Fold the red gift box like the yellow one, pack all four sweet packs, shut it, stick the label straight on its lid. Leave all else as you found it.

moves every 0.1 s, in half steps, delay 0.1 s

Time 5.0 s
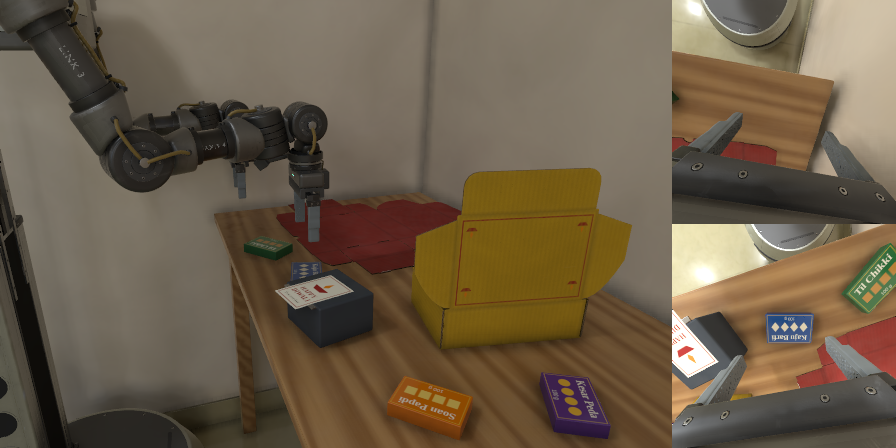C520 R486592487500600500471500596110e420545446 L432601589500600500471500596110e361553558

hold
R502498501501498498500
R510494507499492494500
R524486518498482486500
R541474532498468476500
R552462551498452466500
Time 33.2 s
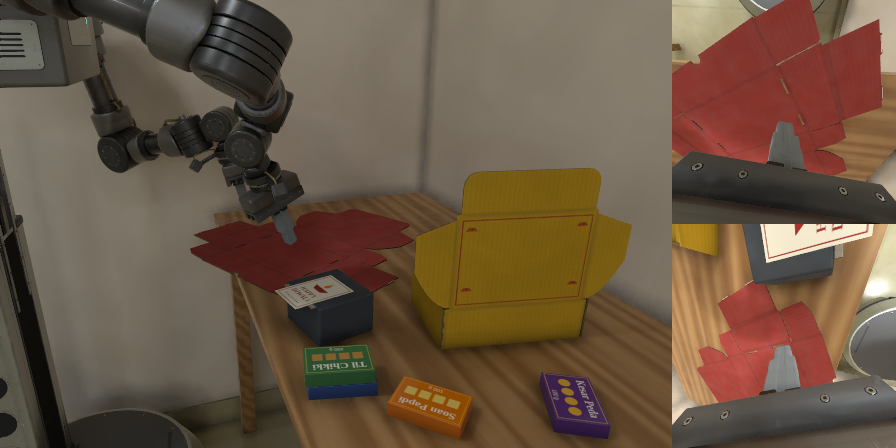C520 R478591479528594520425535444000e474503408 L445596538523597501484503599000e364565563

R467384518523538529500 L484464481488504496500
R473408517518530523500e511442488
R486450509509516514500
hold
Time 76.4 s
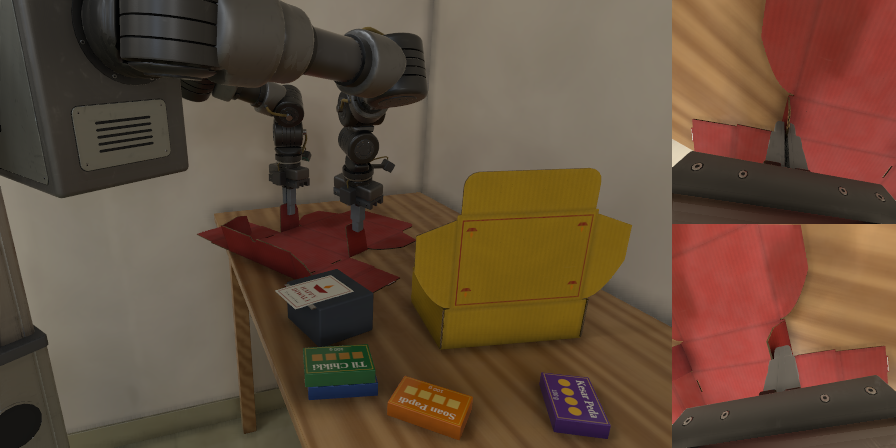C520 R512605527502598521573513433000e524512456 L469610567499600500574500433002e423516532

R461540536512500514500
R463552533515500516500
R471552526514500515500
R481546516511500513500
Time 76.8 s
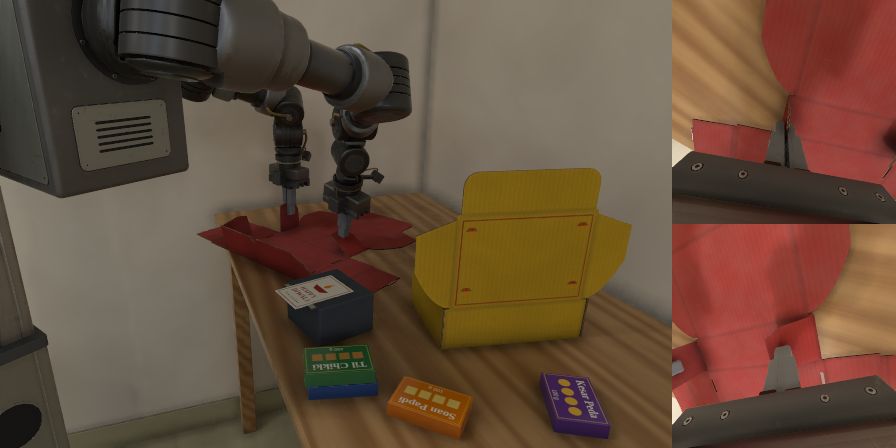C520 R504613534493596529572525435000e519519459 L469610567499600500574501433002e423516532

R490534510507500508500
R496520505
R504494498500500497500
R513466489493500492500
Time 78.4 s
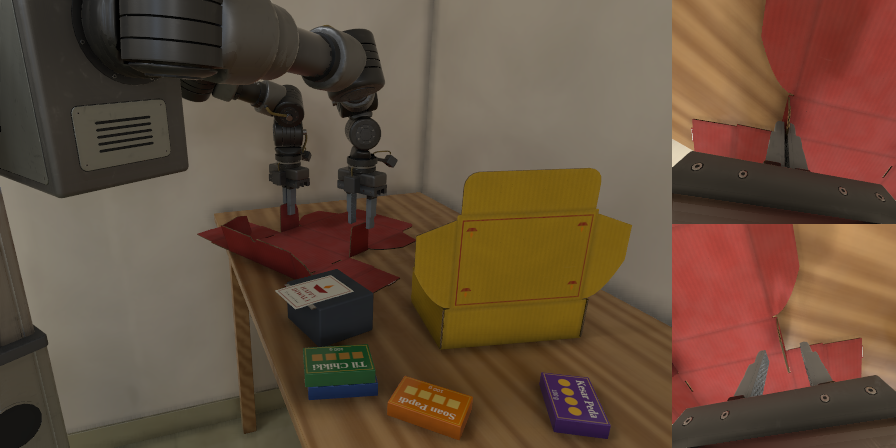C520 R515604525500600500574500433045e507511469 L469610567499600500574501433002e423516532

R499530504
R498516503
hold
hold
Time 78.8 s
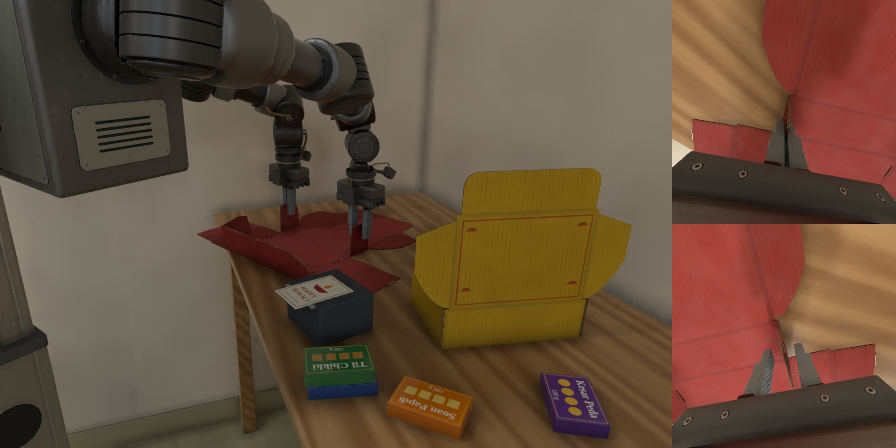C520 R515610526500600500574500433030e503516471 L469610567499600500574501433002e423516532

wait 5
R503502500
hold
hold
hold
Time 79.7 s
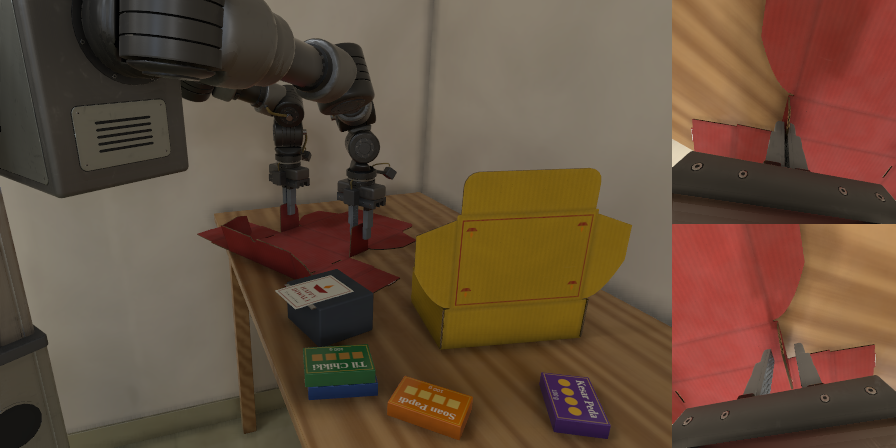C520 R515610526500600500574500433030e503517471 L469610567499600500574501433002e423516532

R498500503500500500482 L502502501
R496500505 L500506500501500498500
R494498501 L497506498508500493500
R494496495 L495500494515500486500e421486576
R493492492 L493498492519500481500e405496579
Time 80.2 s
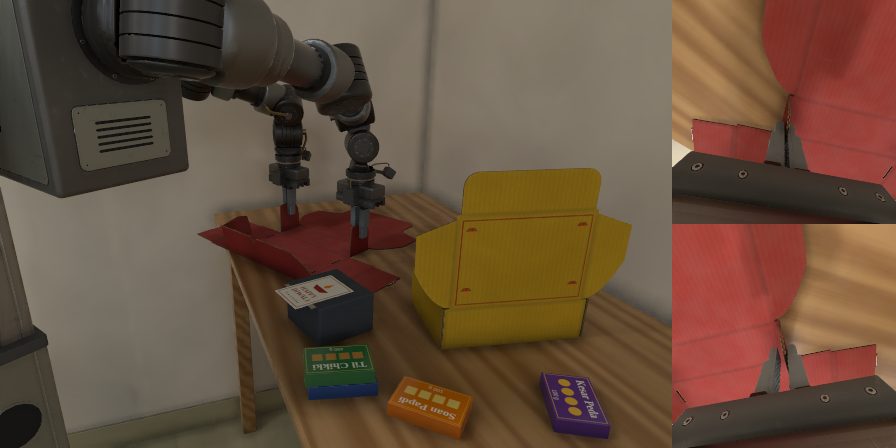C520 R514610526500600500574500433012e502517471 L469609567500600502574501433002e421515535

R490492493 L492496491522500477500e399504570
R488490489 L487496491527500473500
R488490486 L485496487533500469500
R487492483 L486496482533500469500
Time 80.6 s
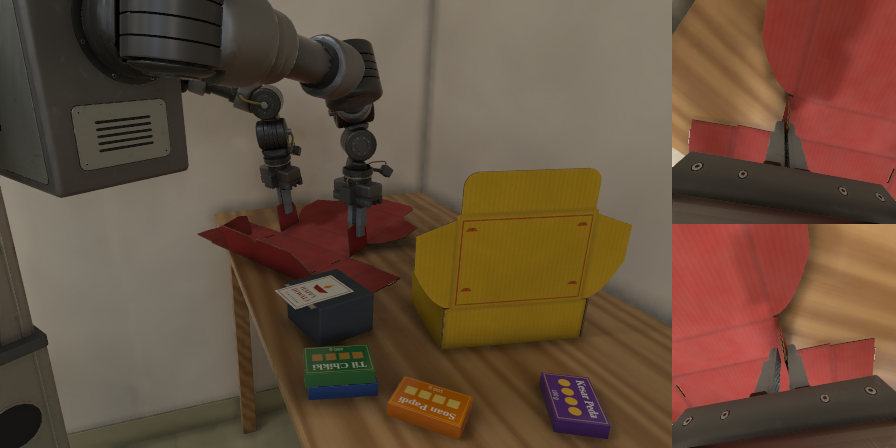C520 R513608525500600500574500433012e508514469 L467608566515597518574501433002e402514549

R485494484 L486498482533502469500
R485496484 L487500483533500469500
R487496483 L485502484533500469500
R486498485500500500488 L486504482533500469500
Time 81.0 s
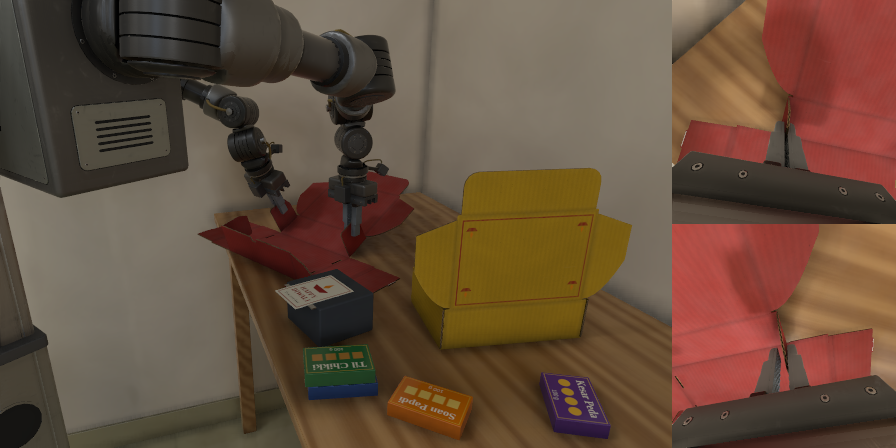C520 R510607521500600500574500433012e513513466 L465606562534586539574501433002e389517555

R491500488 L487504488523500479500
L492506494510500490500
R498500499 L497506500501500498500
L500506500500500500522
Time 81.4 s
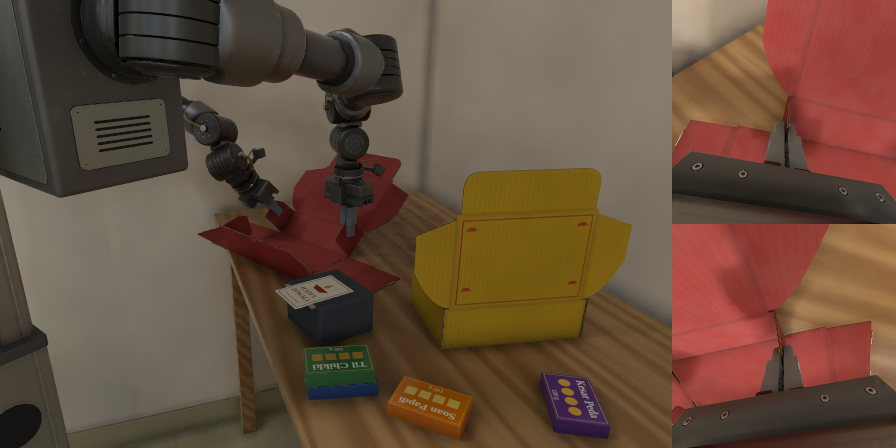C520 R508606519500600501574500433003e515513464 L462606560546572551574500433002e382521556

hold
hold
hold
hold
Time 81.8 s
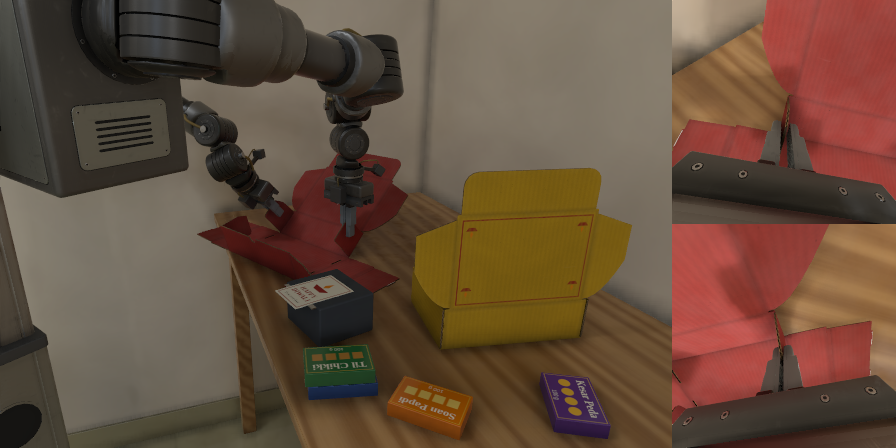C520 R508606519500600500574500433002e515513464 L462607560546573551574501433017e382521556

hold
hold
hold
L499498502
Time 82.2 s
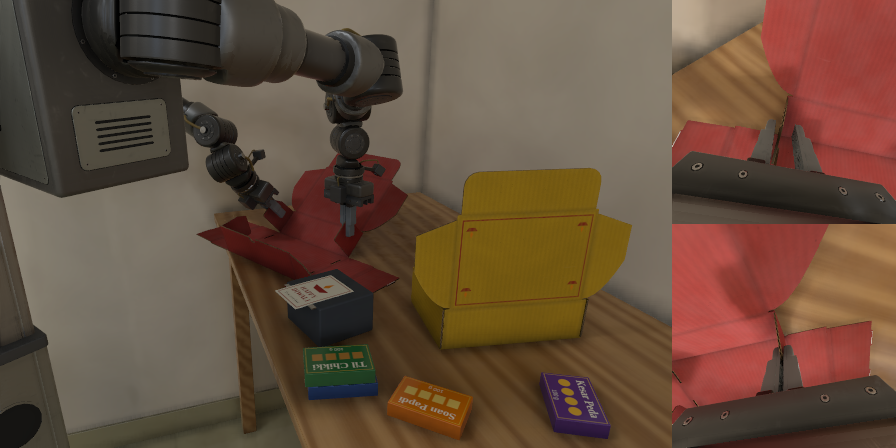C520 R508606519499600500574500433002e515513464 L462607560546572551574500433024e382521556

L490484490
L478466476500500500520
R498504496510500490500 L463454466487486498500e484488508
R493506490521500478500 L455452467468466493538e488488506
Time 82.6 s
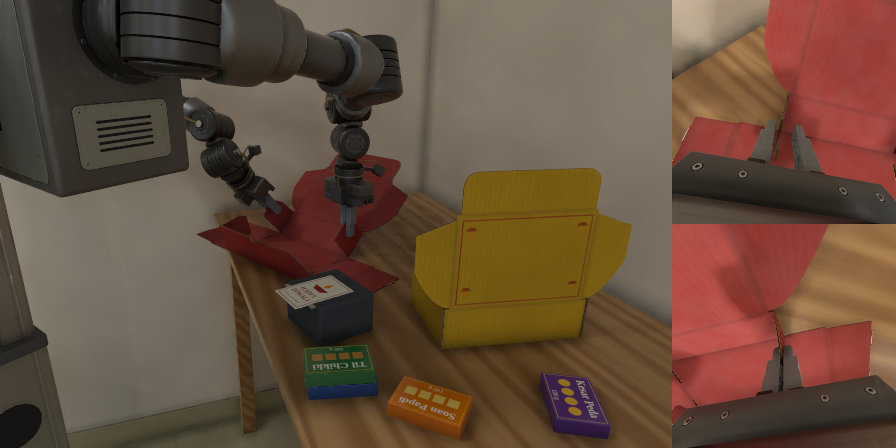C520 R507606519501600501574500433002e516513463 L458601556545574550576498435031e380520557

R487508483530500473500 L453454470459452492500e499484504
R486512482533498472500 L457464474456446495500e515470503
R486514482531498471500e520512480 L463478476457442498500e534446500
R486518485530500473500e506516489 L472490477460438500500e550432500
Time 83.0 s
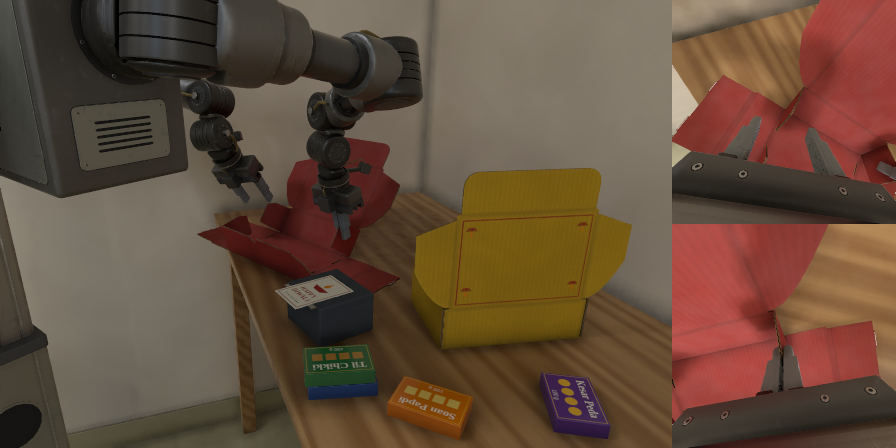C520 R505607516519596521574500433002e523514457 L450594551535584542591481463062e379517558

R486520485530500473500 L477498478463436503500e556426492
R486522485530500473500 L481502479464436506500e547438490
R488524486530498473500 L485506479465438507500e539446491
R488526486529498474500 L485510479465438507500e526468492
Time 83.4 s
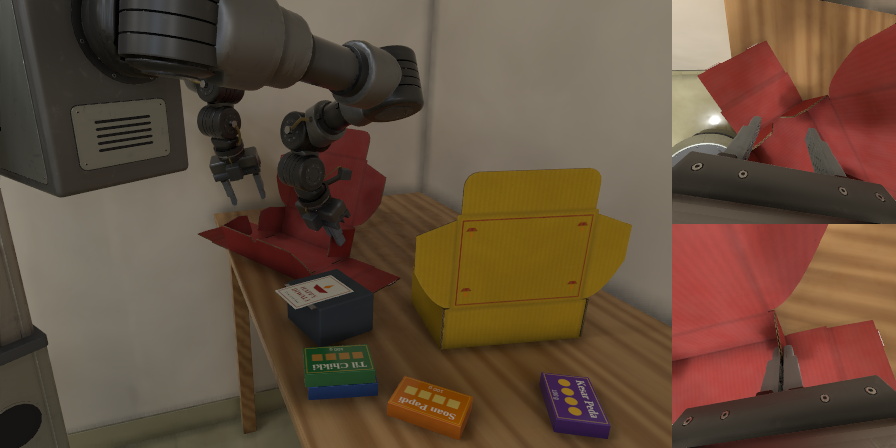C520 R503609513537583541574500432003e523518456 L446594546518594531597478510062e388504557

R490522490519500481500 L488510479466438505500
R495516496508500493500 L491510478466436505500
R498510499 L492512477466438505500
L492512477465440507500
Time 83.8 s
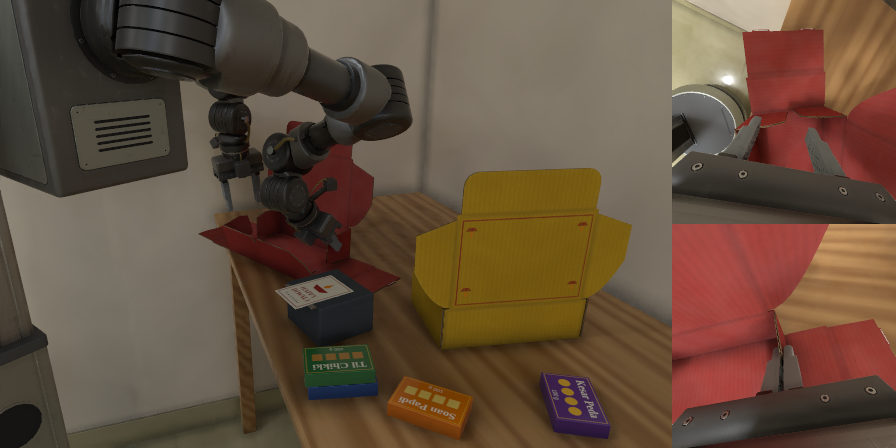C520 R501611512547572551574500432002e519525457 L443596541504599513583489554062e391501556

R497510500496498502500 L495508484476456505500
L498502493489478502500
R498510499 L501500498
hold
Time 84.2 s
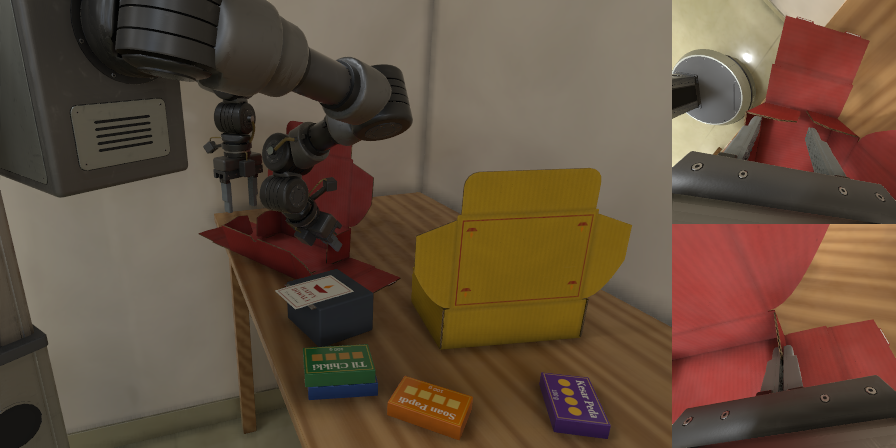C520 R501611512547572551574500433002e519525457 L442597538500600500567500574062e390504556

L500502503
R497510500 L502506504
L507520510
R498510499498500503500 L514530518500502500500
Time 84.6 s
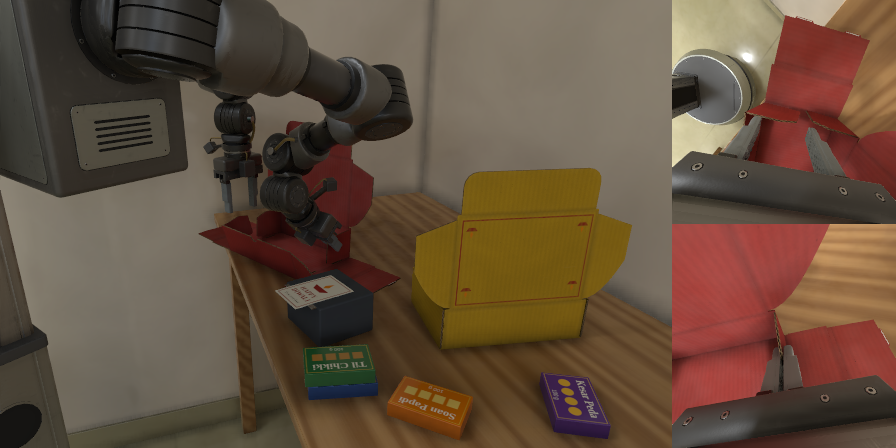C520 R501611512547572551574500433002e519525457 L442597539500600500567500574062e389505556

R498510499499498502500 L521530525
L526522529
L529516529
L525516526
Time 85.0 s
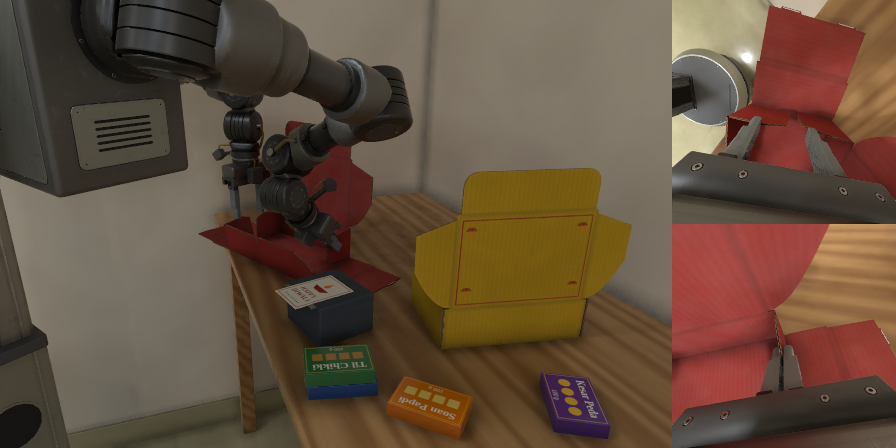C520 R501611512547571552574500433002e519525457 L447603544500600499568500574062e393508554

L516520519500500500500
R500510500496500502524 L506522509
hold
L500522503
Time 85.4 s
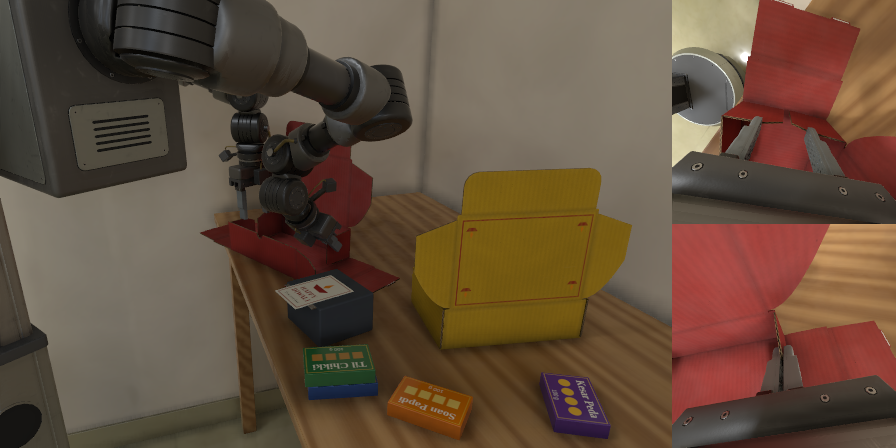C520 R501611512547571552574500433002e519525457 L449604546501600500568500574060e395509553

R500506503
hold
hold
hold
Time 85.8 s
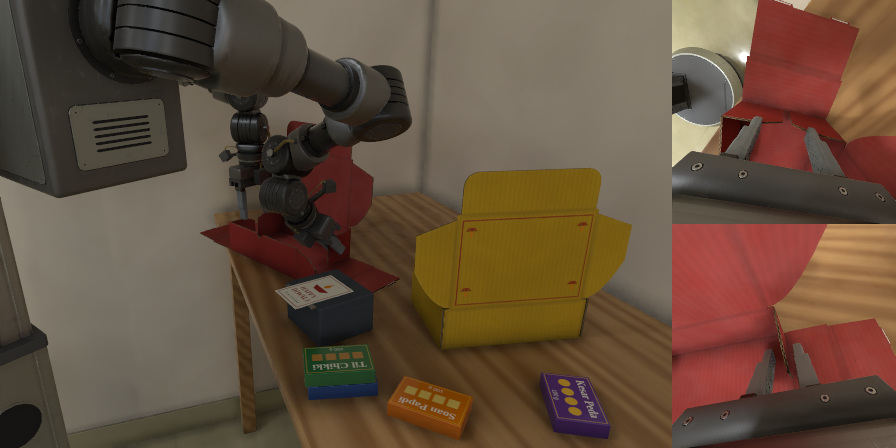C520 R501612511547572551574500433026e518526457 L449604546501600500568499574060e395509553

hold
R498492499
R483458485e488472523
R470432466500502507500e483436540
R470436443497508525500e503404527
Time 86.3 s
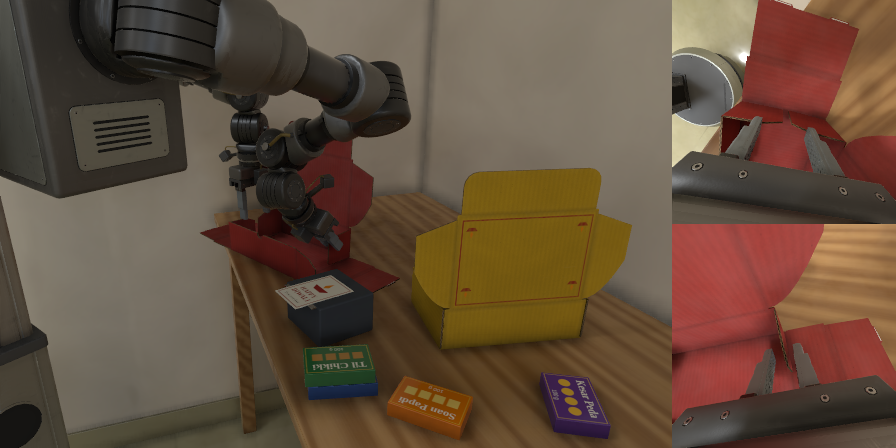C520 R498606509546572552574501433026e518524458 L449604546501600501568499574060e395509554

R477458421491516543474e538396493
R478472409485520554500e565412459
R473476408486520557500
R464482417486520559500 L499522502
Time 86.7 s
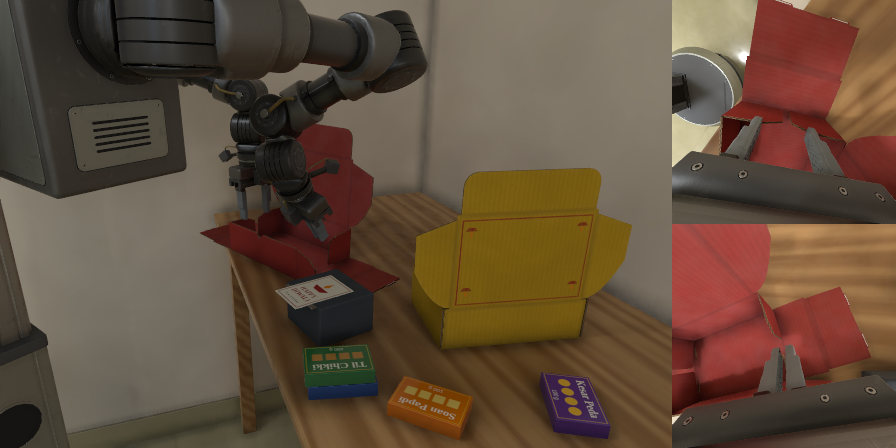C520 R493597493528586543565517426000e523506459 L449604546501600500568499574060e395509554

R462494427488522561500
R457518441488522561500
R459542458489520552500
R475570479492512534500
